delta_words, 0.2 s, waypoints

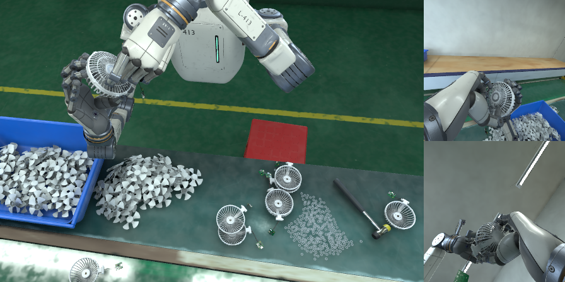R -216 429 400, 76 -65 3, -65 -75 10, 78, tips 14 4 125, 22 98 125, 3 97 125, -14 90 122, -28 91 108. L -200 410 400, -74 67 -3, 12 17 98, 35, tips 15 -13 112, 15 -81 113, 6 -44 75, -10 -40 66, -22 -39 60. Camera 1006, -4 86 51, 100 5 0

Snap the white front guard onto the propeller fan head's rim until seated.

R left 1 down 1 close 15t504555485i498466499m501482499r501496500l500500500 L right 1 up 1 tipaway 0 open 2t500501500i500500500m500500500r500500500l500500500
